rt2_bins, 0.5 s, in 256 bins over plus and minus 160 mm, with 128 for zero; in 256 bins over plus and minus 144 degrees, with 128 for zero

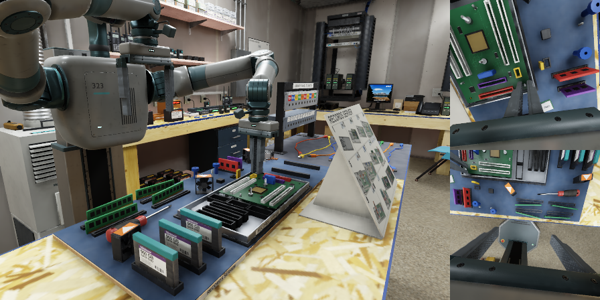R 361 -29 255, 0 0 -100, 0 -100 0, 128. L 539 254 43, 0 0 -100, -100 6 0, 11. Camera 993 -475 325, -61 75 -24, 78 63 0

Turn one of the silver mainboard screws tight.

0 128 128 128 128 128 128 0 128 128 126 128 128 130 233
